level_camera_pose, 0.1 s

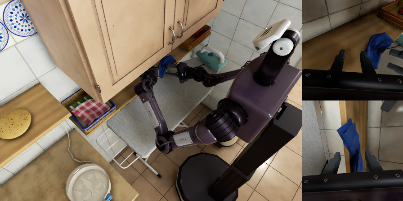R 110 980 941, -73 40 56, -31 -92 24, 57. L -26 919 905, -2 50 87, 100 0 2, 35. Base. Camera 2140, -1 81 58, 100 2 0
R528745485427540556469408524057 L494730476498550587600500502035 B500500500

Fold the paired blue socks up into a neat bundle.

R527748483422530555476405517062
